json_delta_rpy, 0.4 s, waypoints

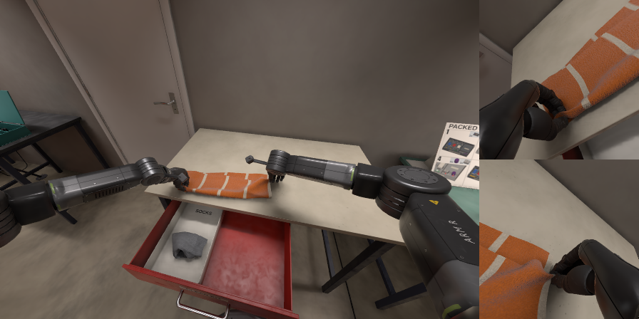R 602 -154 183, 2 -1 -100, 95 -31 3, 0, tips 15 45 125, 22 56 127, 5 42 123, -12 47 122, -28 49 109. L 570 241 169, 1 -1 -100, -97 23 -1, 2, tips 18 -43 123, 22 -61 124, 8 -59 127, -12 -53 122, -28 -56 109. Base. Camera 95 -1 712, 78 -1 -63, -2 -100 0

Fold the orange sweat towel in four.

{"right": {"position": {"x": 26.0, "y": -2.4, "z": -8.3}, "rotation": {"roll": 0.0, "pitch": -0.1, "yaw": 0.6}, "thumb": {"thumb_x": 5.4, "thumb_y": 42.8, "thumb_z": -26.5}, "index": {"index_x": -3.5, "index_y": -29.0, "index_z": -14.2}, "middle": {"middle_x": 0.0, "middle_y": -6.8, "middle_z": -4.7}, "ring": {"ring_x": 0.0, "ring_y": 0.3, "ring_z": 0.0}, "little": {"little_x": 0.2, "little_y": 0.4, "little_z": 0.0}}, "left": {"position": {"x": -1.2, "y": 0.9, "z": -4.8}, "rotation": {"roll": 0.2, "pitch": 0.6, "yaw": 0.1}, "grip": 0.00, "thumb": {"thumb_x": 3.6, "thumb_y": -36.5, "thumb_z": -22.7}, "index": {"index_x": -2.2, "index_y": 18.2, "index_z": -7.6}, "middle": {"middle_x": -2.9, "middle_y": 17.0, "middle_z": -8.1}, "ring": {"ring_x": 0.0, "ring_y": -0.4, "ring_z": 0.0}}}
